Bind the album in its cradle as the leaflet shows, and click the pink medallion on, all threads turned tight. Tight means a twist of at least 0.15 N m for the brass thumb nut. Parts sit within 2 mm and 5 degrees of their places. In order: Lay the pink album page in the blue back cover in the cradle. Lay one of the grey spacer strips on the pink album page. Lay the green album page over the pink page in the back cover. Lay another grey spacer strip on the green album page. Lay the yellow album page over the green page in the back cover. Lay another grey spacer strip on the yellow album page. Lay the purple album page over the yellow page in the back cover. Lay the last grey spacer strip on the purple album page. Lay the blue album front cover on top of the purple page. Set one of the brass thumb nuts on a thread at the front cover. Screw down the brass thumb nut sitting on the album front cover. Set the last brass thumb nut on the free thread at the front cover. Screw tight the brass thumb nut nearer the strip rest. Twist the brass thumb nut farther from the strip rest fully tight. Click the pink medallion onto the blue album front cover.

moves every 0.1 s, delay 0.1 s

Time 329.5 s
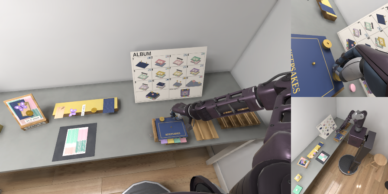C554 R538661335499600500432500574000t522542599i520546604m504549604r492536547l482535542e591564299

R502496498t494500501i498493498m500495498l500500501
Rt493493503i499499499m500500499r500500502
Rt492483504i500508500m500507501r500499503l501498505
Rt492478504i501512500m500510501r500498507l501498506
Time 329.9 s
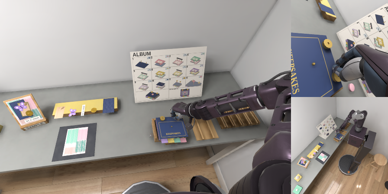C554 R538660335499600500432500574000t521541600i519548605m505550604r492536548l482535543e591563299

Rt491475504i501511500m500510501r500499504
Rt490474504i501510500m500505500
Rt489473503i500507500m500502500r500500502l500500502
Rt492485501i500502500
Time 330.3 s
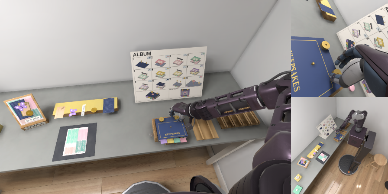C554 R539660335500600500433500574028t514519604i520559605m505560605r492534553l482533549e591563300

Rt500501500r500499502
Rt503507500i500498500
R498500499t503508500r500500501
R501502501t502505500
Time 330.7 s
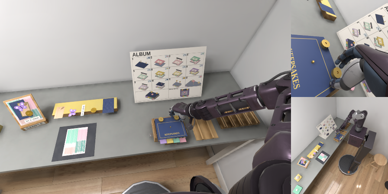C554 R538660334500600500432500573032t511515604i520560605m505560605r492534555l482533550e591563299

R502503502
hold
hold
hold
R498499498501479500500
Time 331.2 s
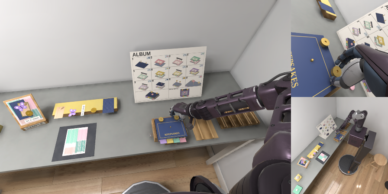C554 R539661335500600500432500573028t513519604i520559605m505560605r492534555l482533550e591564299

R498499498501458500500
R500500499500448500500
R501500499500447500500t500504500i500495500m500495500
R500499498500446499500t500510500i500491500
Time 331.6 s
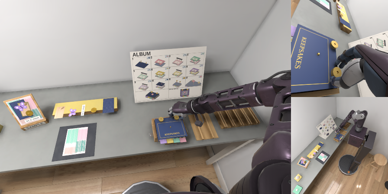C554 R539661335499600501403499525028t513519604i520559605m505560605r492534555l482533550e588565302

R500499498500450499500i500495500
R499499499499468500500t500498500i500496500m500495500
R499500499499490500500t500505498m500496498
R499500499500509500500t501520493i498490497m500490496r500500498l500500498
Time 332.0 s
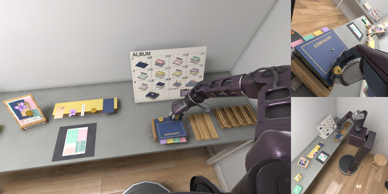C554 R540661335500600501405500470019t514523605i520554605m505556605r492534555l482533550e582567306

R499500498500521500500t503534485i497485494m499485493
R499500498500526500500t504535482i497484493m499484492r500500497l501500498
R498499499500527500500t506535482i498484493m499482491l501500498
R498499500500527500500m500480491r500500498
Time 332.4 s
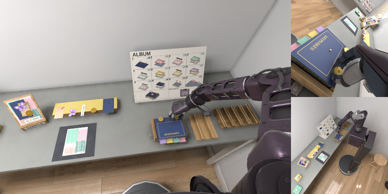C554 R539661334500600500400500491015t510525604i519550604m504555605r492534553l482533548e585567304

R498500500500527500500m500480490r500500498l500500498
R498500499500526500500t510531485i496488495m499481491r500500498l500500498
R498499498500527500500t511528488i495490496m497482492r500500498
R497499500500527500500t514527488r500500498l500500498
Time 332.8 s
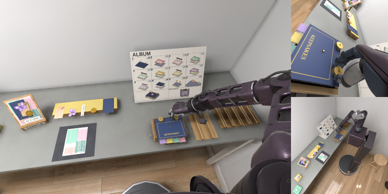C554 R539661334500600500404500529012t505527603i522548604m504555605r492534551l482533546e589565300

R498499501500527500500t517529487m502481491r500500498
R499499501500527500500t520530486r500501498l500501498
R499499501500525500500t521529487
R499500501500516499500t522528488m497483492
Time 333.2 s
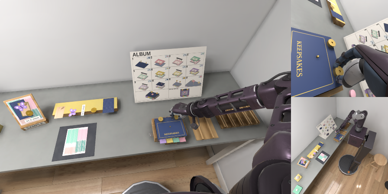C554 R539661334499600500422499563012t501527602i520547604m508556605r492534549l482533544e591564300

R499500501500507499500t523527488i497493497r499501499l500501499
Rt513525489i498495498m496480490
Rt495514493i499492497m497484494
Rt493508497r500501499
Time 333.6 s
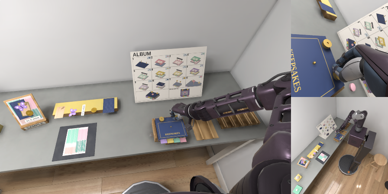C554 R538661335500600500433500574000t523543598i518546603m506549603r491535547l482535543e591564300

R503499497t493507497i499492497m498491497
R503498497t493505498i499492497m500492497
R503497498t494502500i499493498m501493497r500501500e505500495
R503497498t493497502i500497499m500497498r500500501l500500501
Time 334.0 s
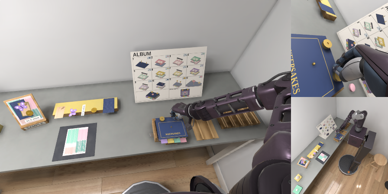C554 R538660335500600500433500574000t521542599i519547604m504549604r491536547l482535543e591564300

R502499498t492486504i501506500m500505500r500499503l501499504
Rt492478505i501512501m500510501r500498507l501498506
Rt492477505m500510501r500499505
Rt491475505i500509501
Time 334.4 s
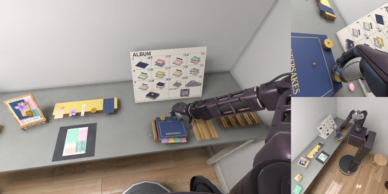C554 R538660335500600500433500574000t520540599i520552604m505553604r492535550l482534546e592564299

Rt491480503i500503500r500500502
Rt491485501l500500502
Rt498498500r500500502
Rt502504500
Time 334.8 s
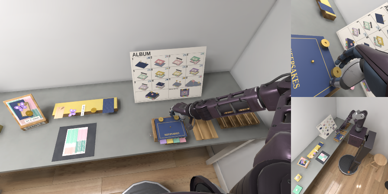C554 R539660335500600500433500574034t511514605i520560605m505560605r492534554l482533549e591564298

Rt503507500r500500501
R499499499
hold
R501501500
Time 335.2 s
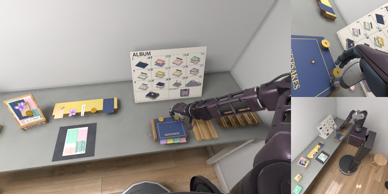C554 R539660334500600500432500574029t512518605i520560605m505560605r492534555l482533550e592564299

R501503501
R501502501
hold
hold
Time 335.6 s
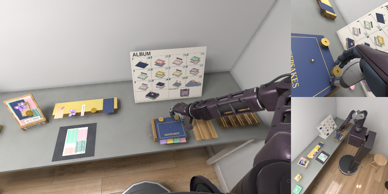C554 R539661335500600500432500574028t512519605i520560605m505560605r492534555l482533550e591564298

hold
R498500499501479500500
R498500499501457500500
R499500499500447500500
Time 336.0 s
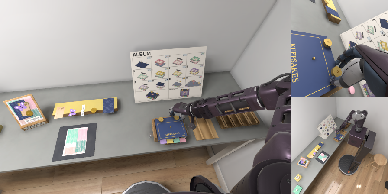C554 R539661335500600501419499559028t512519605i520560605m505560605r492534555l482533550e591564299

R500499499499447500500t500505500i500495500m500495500e486505511
R500499499500447500500
R501500498500450499500t500505500i500495500m500495500e479513514
R499499498499469500500t500500499i500495500m500495500
